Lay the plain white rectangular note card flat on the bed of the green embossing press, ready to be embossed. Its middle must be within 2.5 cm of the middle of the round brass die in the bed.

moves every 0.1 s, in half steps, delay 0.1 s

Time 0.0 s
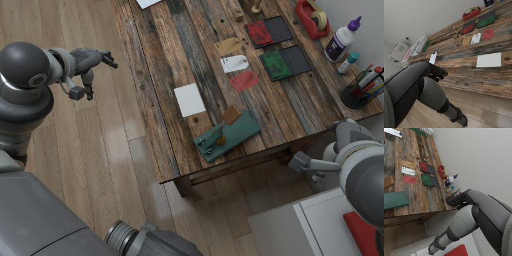C568 R555610281500600500547500588081t513490603i518589604m503590605r489590602l476588586e598601212 L444632334500600500453500412081t513510603i518411604m503410605r489410602l476412586e386647290

hold
Rm500499500
Ri498500500m500484499r500491501l500498501
Ri496500500m500463488r500464495l502480506
Ri496500500m501453468r502446473l505455497
Ri497500500m502464463r502456456l506448473
Rm501484473l503467461
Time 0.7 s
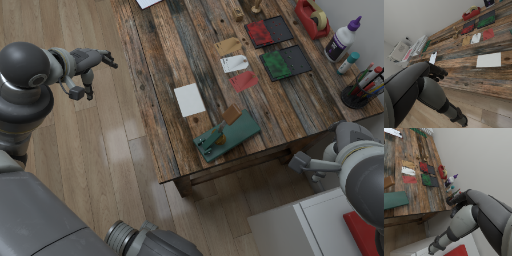C568 R555610281500600500547500588065t513490603i514589604m504545585r490543588l479554589e598601212 L444632334500600500453500412081t513510603i518411604m503410605r489410602l476412586e386647290

Rm501496488l502489470
Rm500499494l500500486
Rm500500496r500501496l501500495
Rm500500497l500501497 Lt506497501i500497499m500499500
Rr500501497 Lt531478501i501492497m500492499r500497499
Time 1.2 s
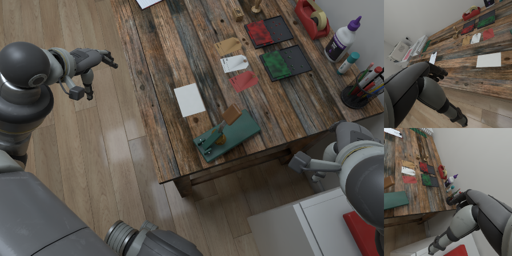C568 R555610281500600500547500588061t513489603i513589604m505537563r491533558l482532551e598601212 L444632334500600500453500412081t513510603i518411604m503410605r489410602l476412586e386647290

Lt549452489i503479488m500478494r499490496l498496498
Lt543430472i504474481m500472489r497477487l495492494
Lt510425460i504477481m500475486r496474483l492487488
Lt488446469m500482486r497483488l492488488
Lr499492493
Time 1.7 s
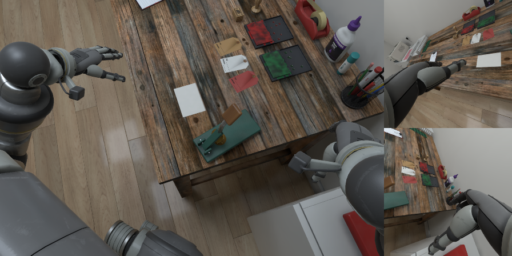C568 R555610281500600500547500588061t513489603i513589604m505537562r491534556l482533550e598601212 L444632334500600500453500412037t564432574i522384587m503379593r486385588l471404580e386647290

Lt489489494m500494495r499495495
Lt493496498
L511512510502506498500e489496494
L529532526504516497500t497499500m500500499l499497496e481494489
L543552528505526493500t499499500m500499498l499498497e492510481
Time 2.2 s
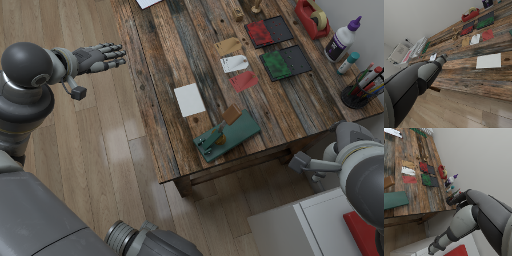C568 R555610281500600500547500588061t513489603i513589604m505537562r491534556l482533550e598601212 L447636337501600501448502414024t547413563i522382585m503371586r485378582l467399575e384646289

L550562517505530491500e508528471
L552568505507532491500m500499498
L552568501509534491500
L552572505507534491500
L551574509507534491500
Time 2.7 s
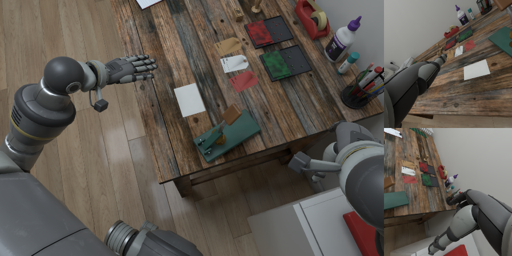C568 R555610281500600500547500588061t513489603i513589604m505537562r491534556l482533550e598601212 L460652339510599506427511432022t547413563i522382585m503373588r485378582l467399575e386652282

L549578511507534491500
L549580513508534489500t501500500
L547582514507532491500e527522492
L543584514507528491500
L537580511505524493500t498499500
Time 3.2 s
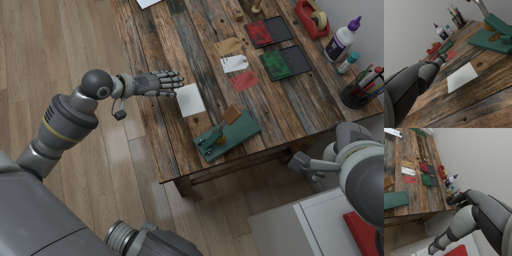C568 R555610281500600500547500588061t513489603i513589604m505537562r491534556l482533550e598601212 L473674343520598507411521459023t548413563i522382585m503373589r485378582l467399575e391658278

L525572507505518495500t497499500
L516558504504510497500
L508546501502506498500t499500500
L502528502t501500500
L500510502
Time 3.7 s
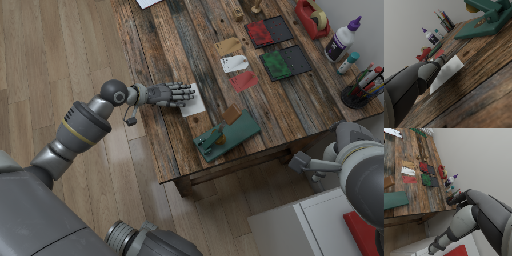C568 R556610281500600500547500588061t513489603i513589604m505537562r491534556l482533550e598601212 L479691345525597508408526471022t545412563i522382584m503373589r485378582l467399574e397661277

Lt501500500
hold
Lt501500500
L500508500t499500500
L500518500t499500500i500498497
L500522498t498499500
L500518498
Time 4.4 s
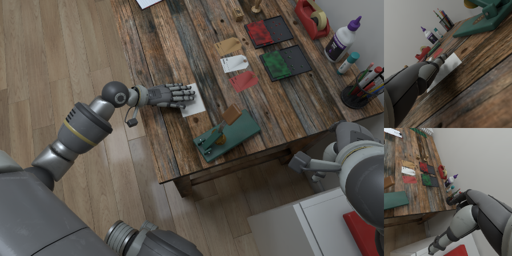C568 R555610281500600500547500588061t513489603i513589604m505537562r491534556l482533550e598601212 L479693345525597508408526471023t547413562i522382584m503373589r485378582l467399574e397662277

L500512500l500498498
hold
Lt501500500l500498498
Lm501498497l500498498
Ll500498498
R494510501497506506500t500504501i500497501 L489502490
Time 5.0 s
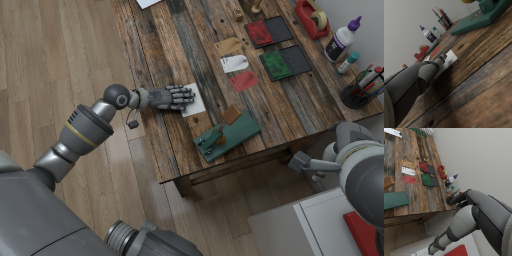C568 R555610281500600500547500588061t513489603i513589604m505537562r491534556l482533550e598601212 L479696345525596508408526471023t546412562i522382584m503373588r485378582l467396572e398662276

R483528504494512513500t500507501i500493501e499496508 L475508478t501500500m500497496
R473542506491518519500t500510501i500490501e499490510 L461508462
R469548508489522523500t500510500i500490500e498494514 L451506445l500501501
R465552505489524525500t500511500i500490500e495512520 L449504433i501498498m500498497
R464556501489526525500t500511500i500490500e493526519 L450504423i501498497m500498496l500501501e445486430
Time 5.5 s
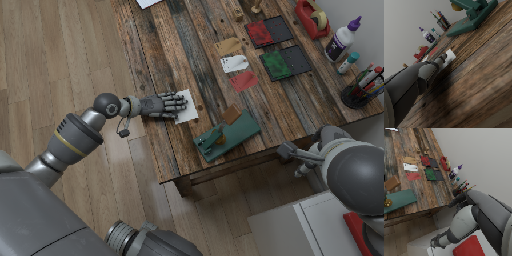C568 R550618282486599494557512581045t513500605i513578605m505537562r491534556l482533550e597600215 L471697337525596508408527471024t548413562i522381583m503371586r485378582l467395570e389661268

R464558499489526525500t500511500i500489500 L459502414m501499497e452484425
R460556497489524525500t500511500i500489500 L472500407t499500500m501499496e458482424
R461556493489524525500t500510500i500489500 L485500405i501499498e468484423
R461558493489524525500t500508500i500495500 L499502405i501499497m500498496e482488423
R461558493491526525500t500502500i500496500 L512500409i501499497m500501502e494494427
